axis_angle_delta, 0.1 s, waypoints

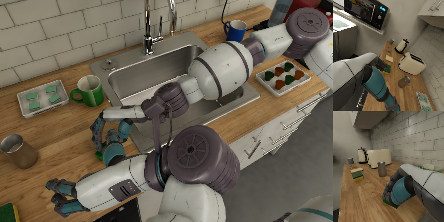R 635 481 221, -22 63 -74, 79 57 25, 2, tips 29 49 150, 30 66 153, 6 76 155. L 497 536 425, 81 15 -56, 29 -94 17, 119, tips 21 13 152, 30 -130 154, 6 -130 154. Camera 247 518 855, 51 -34 -79, -51 -86 4

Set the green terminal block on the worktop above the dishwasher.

right position: 0.0 0.0 2.0; rotation: -0.19 -0.37 0.91 0.8; gripper: 0.5; thumb: 0.0 -0.2 0.1; index: 0.0 0.3 0.0; middle: 0.0 0.2 0.0
left position: 0.1 0.0 0.0
